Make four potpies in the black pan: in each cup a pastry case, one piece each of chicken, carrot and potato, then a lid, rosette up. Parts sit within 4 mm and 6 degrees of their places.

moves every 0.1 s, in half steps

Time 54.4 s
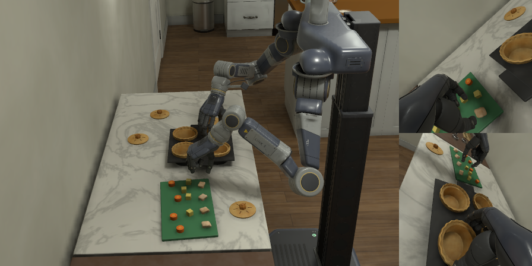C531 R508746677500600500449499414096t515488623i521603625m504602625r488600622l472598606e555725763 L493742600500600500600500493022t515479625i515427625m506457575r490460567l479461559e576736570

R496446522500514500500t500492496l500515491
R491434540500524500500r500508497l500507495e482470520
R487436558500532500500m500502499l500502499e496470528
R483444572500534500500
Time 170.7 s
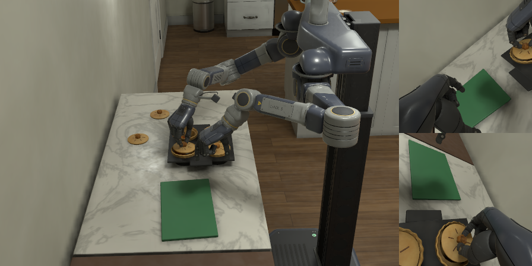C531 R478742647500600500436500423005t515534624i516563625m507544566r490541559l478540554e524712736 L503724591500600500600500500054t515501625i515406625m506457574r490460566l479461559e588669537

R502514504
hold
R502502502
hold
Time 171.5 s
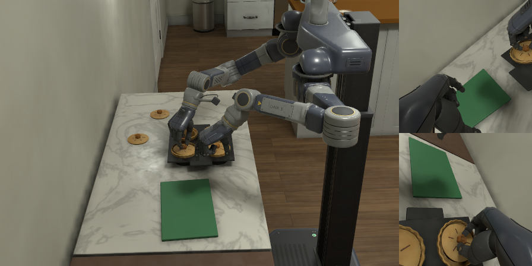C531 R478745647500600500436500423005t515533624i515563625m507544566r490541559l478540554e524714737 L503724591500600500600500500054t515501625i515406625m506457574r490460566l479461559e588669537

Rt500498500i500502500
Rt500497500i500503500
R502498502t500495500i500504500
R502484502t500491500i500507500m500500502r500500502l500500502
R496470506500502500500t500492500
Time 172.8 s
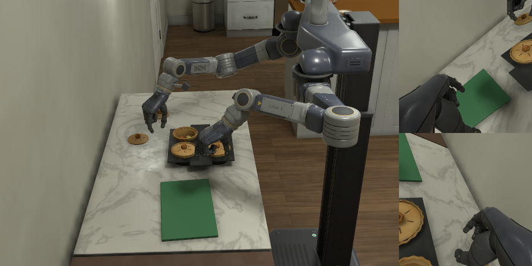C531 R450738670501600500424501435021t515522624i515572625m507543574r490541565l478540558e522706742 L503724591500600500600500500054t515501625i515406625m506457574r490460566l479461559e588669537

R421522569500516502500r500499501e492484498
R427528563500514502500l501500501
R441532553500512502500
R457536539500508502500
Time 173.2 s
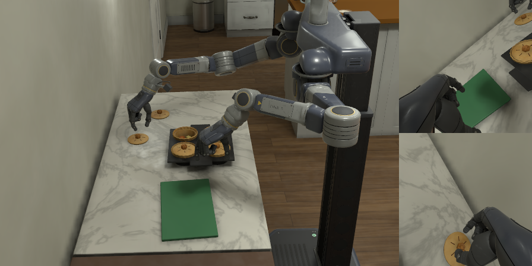C531 R434744684501600500417500444021t515522624i515572625m507543574r490540566l479539559e520704740 L503724591500600500600500500054t515501625i515406625m506457574r490460566l479461559e588669537

R474534524500506502500
R490528512500504500500
R498514504
R502504502
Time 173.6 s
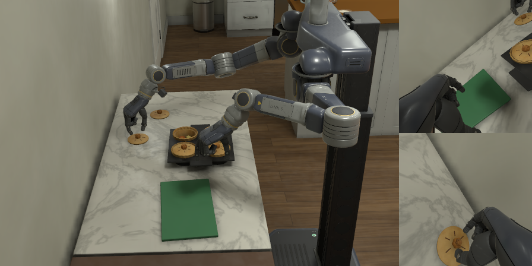C531 R430750687501600500415500447021t515522624i515572625m507543574r490540566l479539560e520705738 L503724591500600500600500500054t515501625i515406625m506457574r490460566l479461559e588669537

hold
hold
R502508502
R502518502
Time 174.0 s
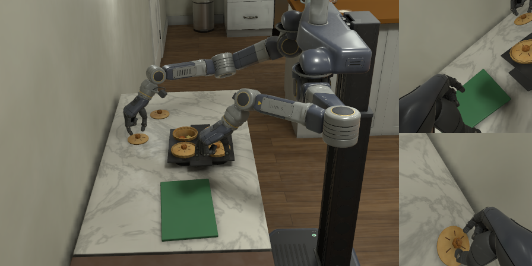C531 R430751687500600500415500447021t515522624i515572625m507543574r490540566l479539560e520705738 L503724591500600500600500500054t515501625i515406625m506457574r490460566l479461559e588669537

R502522502
R502520502
hold
R504502500500500502500
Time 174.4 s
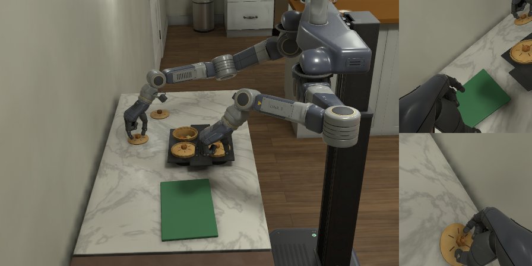C531 R430756687501600500415500447021t515522624i515572625m507543574r490540566l479539560e520707737 L503724591500600500600500500054t515501625i515406625m506457574r490460566l479461559e588669537

hold
hold
Rt500504500i499496500
Rt500512500i500488500
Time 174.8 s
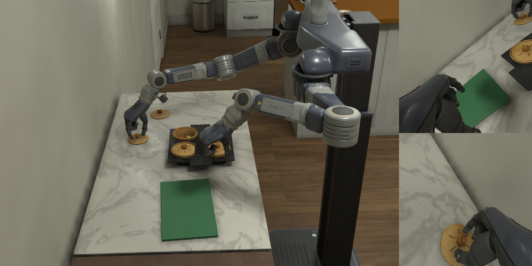C531 R430756687500600500415500447020t515522624i515571625m507543574r490540566l479539560e521707737 L503724591500600500600500500054t515501625i515406625m506457574r490460566l479461559e588669537

hold
R502498502t500511500i501489500
Rt501502499i501497499m500500499l500500499
R502498502t501504498i501495498m500500497r500500497l500500497
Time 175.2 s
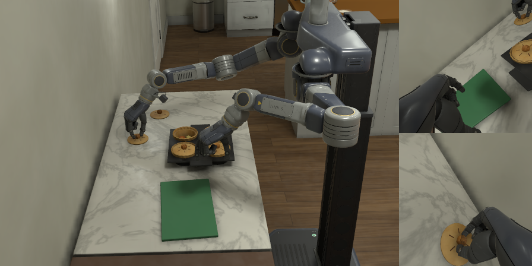C531 R430755687500600500415500447008t515530625i515563626m507543574r490540566l479539559e521707737 L503724591500600500600500500054t515501625i515406625m506457574r490460566l479461559e588669537

R502496502
R504482502t500509498i501492498m500500497r500500497
R510464500m500500497r500500497l500500498
R530446494500502500500e502488526
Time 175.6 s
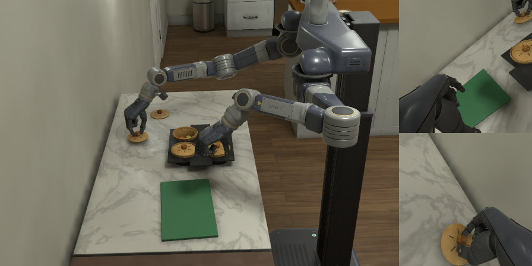C531 R430752687500600500415500447007t515531624i516562626m507544570r491540562l479540556e521706738 L503724591500600500600500500054t515501625i515406625m506457574r490460566l479461559e588669537

R556438489i501492498m500500497l500501498
R578442487m500500497r499501498l500501498
R592452481500502500500
R600466479500502498500e526516534
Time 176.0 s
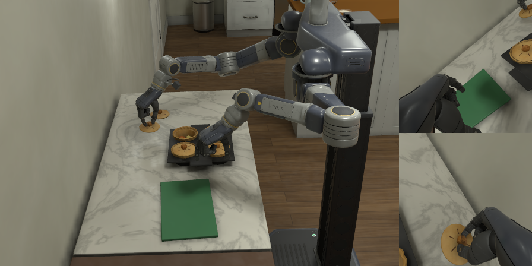C531 R446740684499600500415499448006t514531624i516561626m507544567r490541559l478541554e525708748 L503723591500600500600500500054t515501625i515406625m506457574r490460566l479461559e588669537

R604476479500502498500e526516530
R604486479500502498500e528522522
R598494479t502507498r500501500e526524514
R584504481e524524510
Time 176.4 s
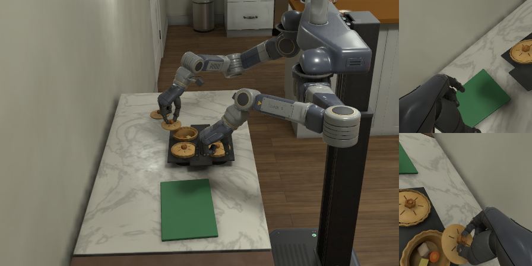C531 R467736679499600500414499449006t514531624i516561626m507544567r490541559l478541554e532712753 L503723591500600500600500500054t515501625i515406625m506457574r490460566l479461559e588669537

R568512485500502498500e520524506
R544520491
R524522496
R510512500
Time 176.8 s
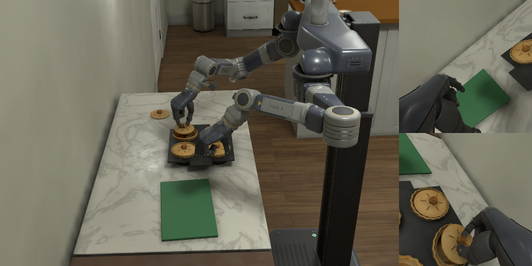C531 R478740676500600500413500450006t515532624i516561626m507544567r490541559l478541554e536717754 L503724591500600500600500500054t515501625i515406625m506457574r490460566l479461559e588669537

hold
R504500500
hold
hold
R502508502
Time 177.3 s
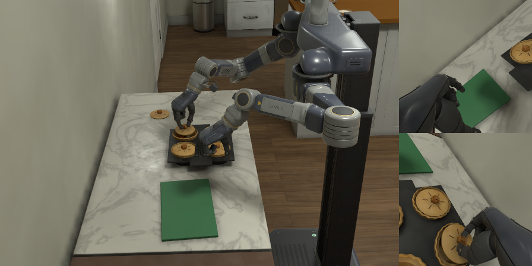C531 R478740676500600500413500450006t515532624i516561625m507544567r490541559l478541554e536717754 L503724591500600500600500500054t515501625i515406625m506457574r490460566l479461559e588669537

R502516504
R502518504
R502514502
R502508500
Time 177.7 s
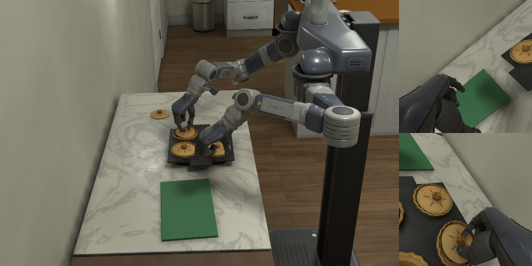C531 R478744677500600500413500450005t515532624i516561625m507544567r490541559l478541554e538719754 L503724591500600500600500500054t515501625i515406625m506457574r490460566l479461559e588669537

hold
hold
hold
R502500502t501503499i500497499
Rt500499500i500501500
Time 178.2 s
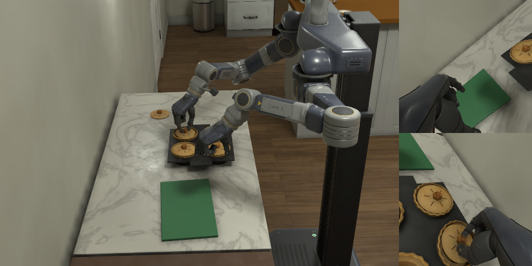C531 R478745676500600500413500450006t515532624i516561625m507544567r490541559l478541554e538720754 L503724591500600500600500500054t515501625i515406625m506457574r490460566l479461559e588669537

R502500502t500498500i500502500
Rt500497500i500503500
Rt500496500i500504500
R502496502t500493500i500508500m500500502r500500502l500500501
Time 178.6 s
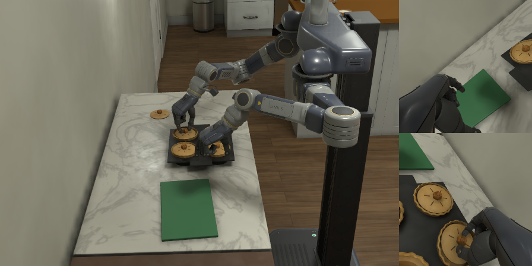C531 R478745677500600500413500450011t515528624i516564625m507544567r490541559l478541554e538720754 L503724591500600500600500500054t515501625i515406625m506457574r490460566l479461559e588669537

R502486502t500493500i499508500m500501503r500499504l500500502
R500472506m500501504r500499505
R490468526500498500500m499500505r500499504l500500502
R479470548i500501500m499499504r500500502e504480526
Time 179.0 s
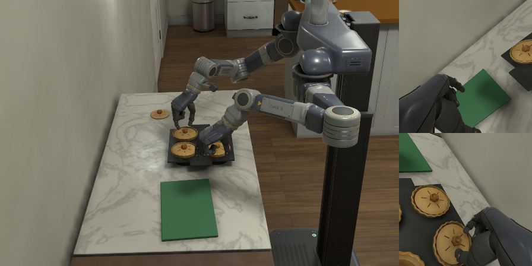C531 R477740679500600500414500450021t515522624i515572626m507544571r490540564l478541556e537718755 L503724591500600500600500500054t515501625i515406625m506457574r490460566l479461559e588669537

R469478572500498500500r500500502l500500502e515482536
R461486589498496500500m500500502e523486538
R457494595498494500500e524490534
R455498597e520490530
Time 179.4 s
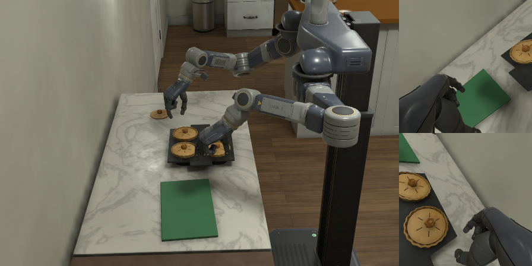C531 R469737697500600500415500447022t515521624i515573626m506543574r490540566l478541558e542714763 L503723591500600500600500500054t515501625i515406625m506457574r490460566l479461559e588669537

R457504595500496500500l501499501e516490524
R457508595500494500500e512490518
R457512595e508490514
R459516593500496502500l500499501e504490510
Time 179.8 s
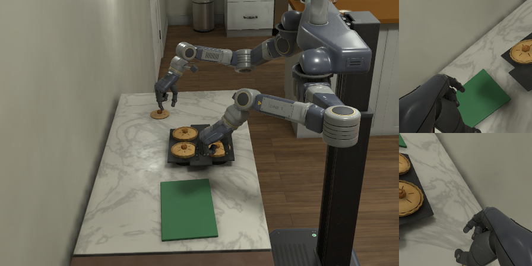C531 R459739718501600499417500444022t515521624i515573626m506543574r490540566l479540559e545712767 L503723591500600500600500500054t515501625i515406625m506457574r490460566l479461559e588669537

R461522589502494502500e498490506
R463526583e492490502
R471530566500498500500
R479532548500498500500
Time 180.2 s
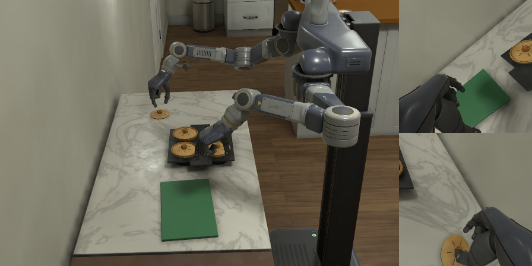C531 R450745736500600499419500442022t515521624i515573626m506543574r490540566l478539559e544710768 L503723591500600500600500500054t515501625i515406625m506457574r490460566l479461559e588669537

R488532530
R494526514
R500514506
hold
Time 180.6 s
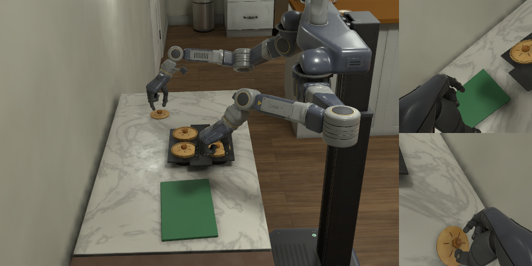C531 R448751740500600500419500441022t515521624i515573626m506543574r490540566l478539559e543711767 L503723591500600500600500500054t515501625i515406625m506457574r490460566l479461559e588669537

R502498500
hold
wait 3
R502498498
R502498498500498500500
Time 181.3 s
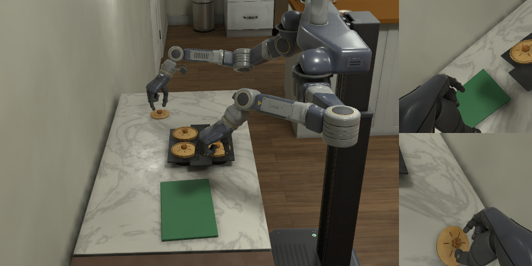C531 R448750740500600500419500442022t515521624i515573626m506543574r490540566l478539559e543711767 L503723591500600500600500500054t515501625i515406625m506457574r490460566l479461559e588669537

hold
hold
R502510500
R502520500
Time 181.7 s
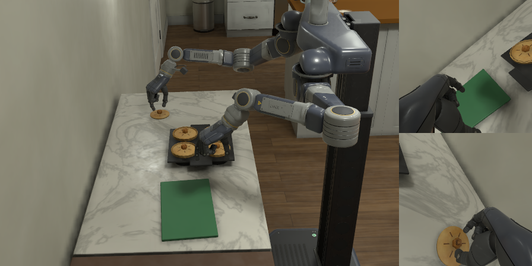C531 R448751740500600500419500441022t515521624i515573626m506543574r490540566l478539559e543712766 L503723591500600500600500500054t515501625i515406625m506457574r490460566l479461559e588669537

R502522500
R502520500
hold
R502502500
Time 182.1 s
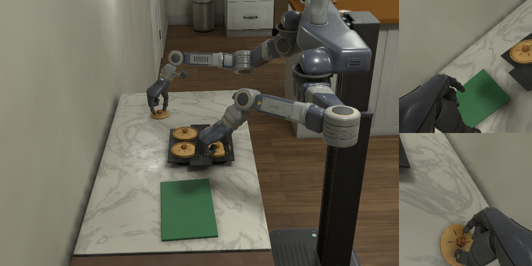C531 R448756740500600500419500441022t515521624i515573626m506543574r490540566l478539559e543713765 L503723591500600500600500500054t515501625i515406625m506457574r490460566l479461559e588669537

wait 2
Rt500508500i500491500
Rt500511500i500487500
Rt500511500i501487500
Rt500510500i500493499
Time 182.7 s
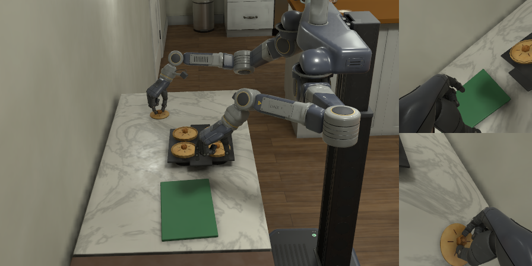C531 R448756740500600500419500441009t515529624i515563626m506543574r490540566l478539559e544713765 L503723591500600500600500500054t515501625i515406625m506457574r490460566l479461559e588669537

Rt500500499
Rt501504498i501493497m500500497r500500498l501501498
R504490500r500500497
R506474496500498502500t501507498i501493498m500500497l501500497
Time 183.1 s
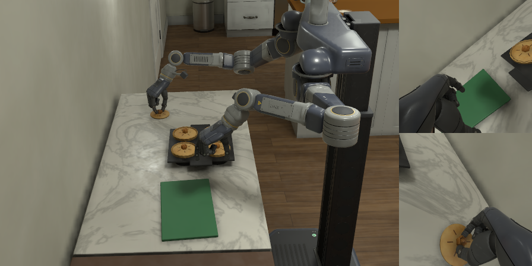C531 R448755740500600500419500441008t515529624i516560625m506544572r490540565l479540558e544713766 L503724591500600500600500500054t515501625i515406625m506457574r490460566l479461559e588669537

R518458484500494502500i501494499m500500497r500500497l500500498
R538450465500490500500e510490516
R553450447500486500500t500506499m500500497r500500497l500501498e516496516
R565458433500482500500e518506510
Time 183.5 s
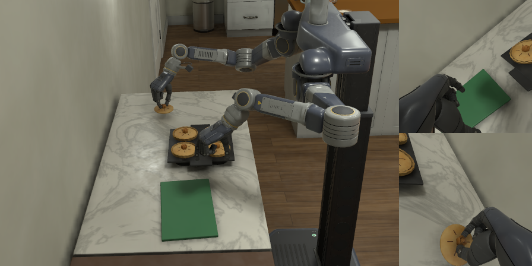C531 R455745732499600500424500435008t515529624i516560626m506544569r490540562l478540556e546712769 L503723591500600500600500500054t515501625i515406625m506457574r490460566l479461559e588669537

R571468427500480498500m500500497r500501498l500501498e518510506
R571474427500480498500e516510502
R573478425498480500500e514512500
R573482425498478500500
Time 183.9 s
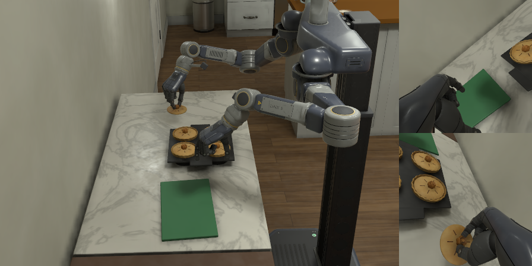C531 R471739716499600500435499424008t515530624i516560626m506544567r490541560l478541554e551715770 L503724591500600500600500500054t515501625i515406625m506457574r490460566l479461559e588669537

R573484425500478498500
R575486423500478498500
R575492423500478500500
R573496423500478500500e494508490
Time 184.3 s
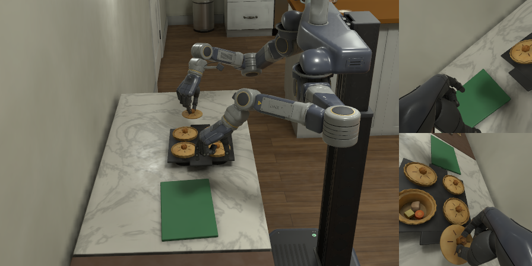C531 R487736699499600500448500414007t515530624i516560626m506544567r490541560l478541554e551718768 L503723591500600500600500500054t515501625i515406625m506457574r490460566l479461559e588669537

R571498425498480498500
R571500429498482498500
R565506437500484500500
R553512447500488500500
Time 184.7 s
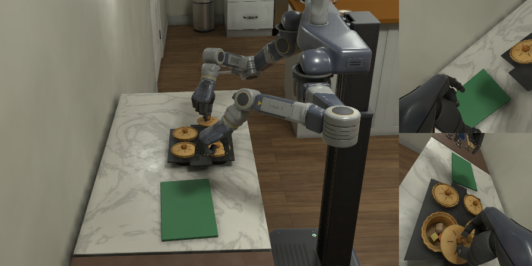C531 R502737683499600500461500408007t515530624i516560626m506544567r490541560l478541554e549720764 L503723591500600500600500500054t515501625i515406625m506457574r490460566l479461559e588669537

R539516459500490500500
R524518476500494500500
R514514490498496500500
R506506498
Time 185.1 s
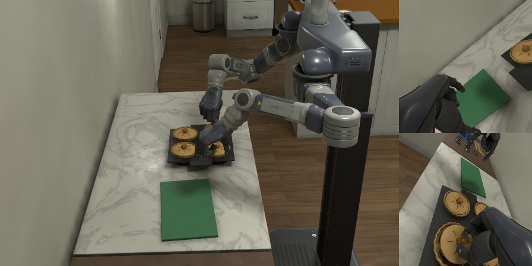C531 R508740677500600500466500406007t515530624i516560626m506544567r490541560l478541554e550723762 L503724591500600500600500500054t515501625i515406625m506457574r490460566l479461559e588669537

hold
hold
hold
Rt501506499r500501499
R502500502
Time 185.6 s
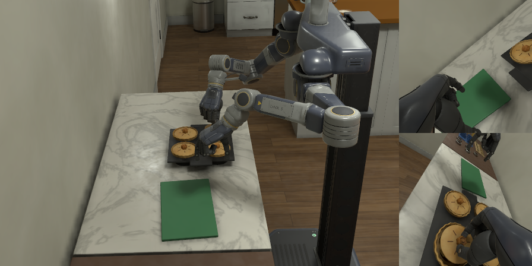C531 R508741677500600500466500406007t515530624i516560626m506544567r490542559l478541554e550723762 L503724591500600500600500500054t515501625i515406625m506457574r490460566l479461559e588669537

hold
hold
hold
R502506500
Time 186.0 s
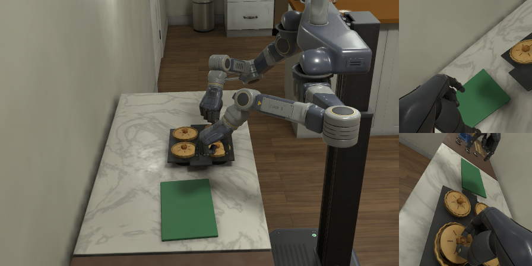C531 R508741677500600500466499406007t516530624i516560626m506544567r490542559l478541554e550723762 L503724591500600500600500500054t515501625i515406625m506457574r490460566l479461559e588669537

R502514500
R502518500e506502502
R502514500e504500502
R500506502
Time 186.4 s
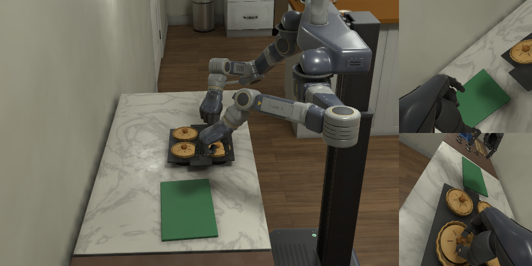C531 R508744676500600500466500406007t516530624i516560626m506544567r490542559l478541554e552724762 L503723591500600500600500500054t515501625i515406625m506457574r490460566l479461559e588669537

R502502502
hold
hold
R502500502t500504499i500496499
Rt500501500i500499500
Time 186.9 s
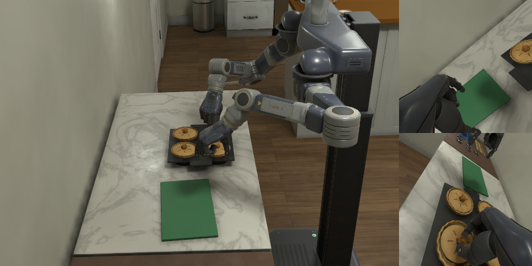C531 R508745677500600500466500406007t516530624i516560626m506544567r490542559l478541554e552725762 L503724591500600500600500500054t515501625i515406625m506457574r490460566l479461559e588669537

Rt500499500i500501500
R502500500t500498500i500502500
Rt500497500i500503500
R502496500t500496500i499504500
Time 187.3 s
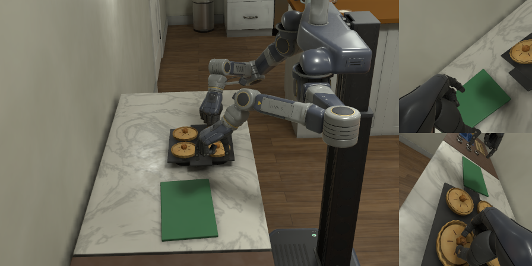C531 R508745676500600500466500406011t515528624i516563626m506544567r490542559l478541554e552725762 L503724591500600500600500500054t515501625i515406625m506457574r490460566l479461559e588669537

R502482502t500489500i500513500m500500502r500499503l500500502
R502466506500502500500t500481500i500520500m500501504r500498503l500500503
R498446518500506500500t500476500i500525500r500498504
R494430534500510500500t500481500i500520500m500499505r500499503
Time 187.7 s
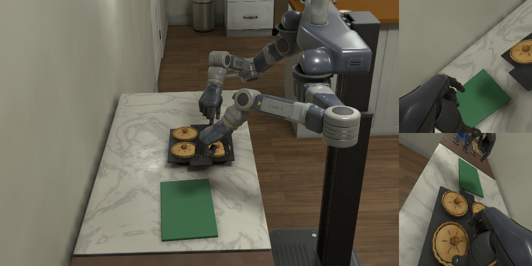C531 R507735679500600500463500407044t515506625i515586626m506545570r490540563l478541556e549722763 L503724591500600500600500500054t515501625i515406625m506457574r490460566l479461559e588669537

R489428554500512500500i500512499m500499504l500500502
R485436572500514500500r500500502
R483446584500516500500r500500502e523470540
R483456590502516498500l501498502
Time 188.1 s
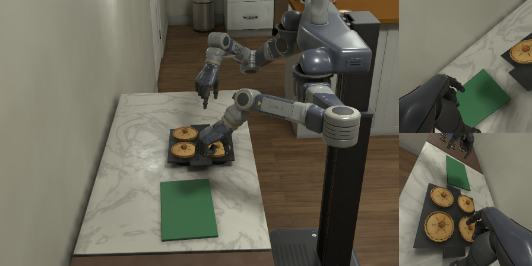C531 R503722695499600500453499412055t515499625i515594625m506544574r490540565l478541558e551715770 L503723591500600500600500500054t515501625i515406625m506457574r490460566l479461559e588669537

R481468592502516498500
R481478588500514500500l500499501
R485490576500510500500
R489500560500508500500
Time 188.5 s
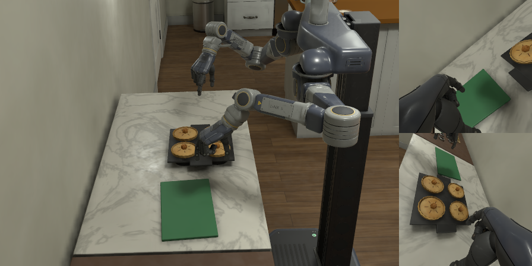C531 R500718713500600500445500417055t515499625i515594625m506544574r490540566l478539559e558713775 L503723591500600500600500500054t515501625i515406625m506457574r490460566l479461559e588669537

R493510540502506500500l501500500
R496516522502504500500
R500512510
hold
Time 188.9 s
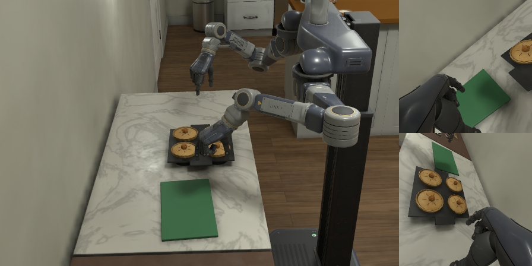C531 R499721718500600500443500418055t515499625i515594625m506544574r490540566l479539559e562715775 L503723591500600500600500500054t515501625i515406625m506457574r490460566l479461559e588669537

hold
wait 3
R502498498
hold
hold
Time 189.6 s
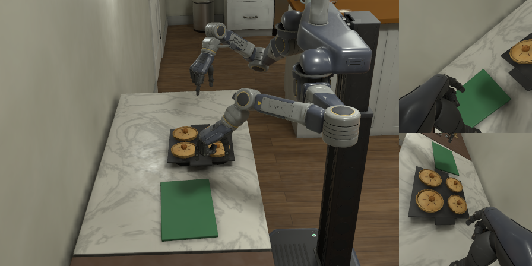C531 R499721718500600500443500418055t515499625i515594625m506544574r490540566l479539559e562715775 L503723591500600500600500500054t515501625i515406625m506457574r490460566l479461559e588669537

hold
hold
hold
hold
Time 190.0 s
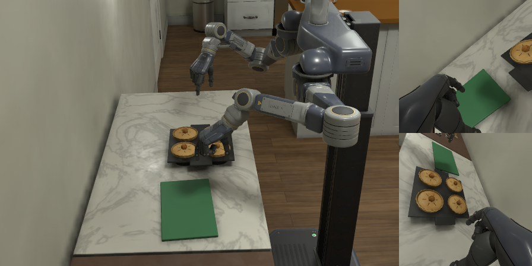C531 R499721718500600500443500418055t515499625i515594625m506544574r490540566l479539559e562715775 L503723591500600500600500500054t515501625i515406625m506457574r490460566l479461559e588669537

hold
hold
hold
hold
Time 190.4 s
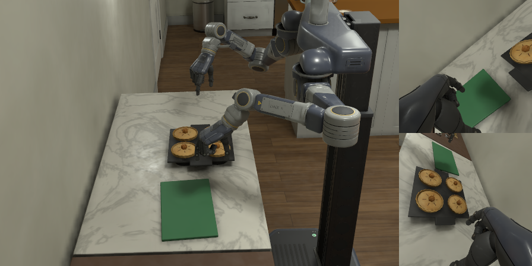C531 R499721718500600500443500418055t515499625i515594625m506544574r490540566l479539559e562715775 L503723591500600500600500500054t515501625i515406625m506457574r490460566l479461559e588669537

done
